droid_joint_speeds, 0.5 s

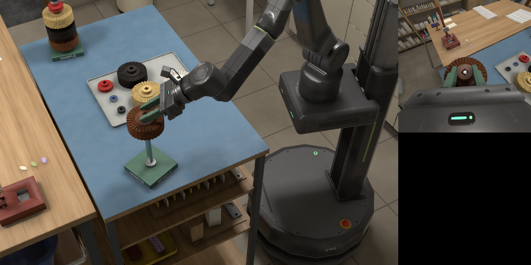R joints -31 36 87 -76 33 -81, 698 233 258, 81 -12 -57, -14 -99 1, 35. Torso joints 475. Base. Camera 730 1383 1428, -11 -66 -74, -98 18 -2

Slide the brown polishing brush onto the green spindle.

[0.10, 0.29, 0.18, -0.86, -0.09, 0.92, 0.77, 0.000, 0.000, 0.000, 0.000]
